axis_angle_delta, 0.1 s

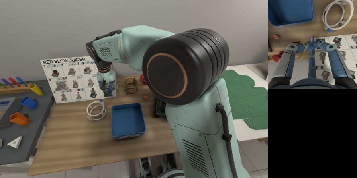R 458 283 169, 1 0 -100, 60 80 0, 6, tips 0 -10 145, 9 4 145, -11 5 145. Base. Head -8 51. Camera 56 199 644, 62 -9 -78, -14 -99 0

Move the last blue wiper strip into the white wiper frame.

position: -2.9 4.0 0.3; rotation: 0.65 0.49 -0.58 0.9; gripper: 0.0; thumb: 0.0 0.6 -0.3; index: -1.7 -0.7 -1.0; middle: 1.7 -0.6 -0.9
base: 0.0 0.0 0.0
head: 0.2 0.0
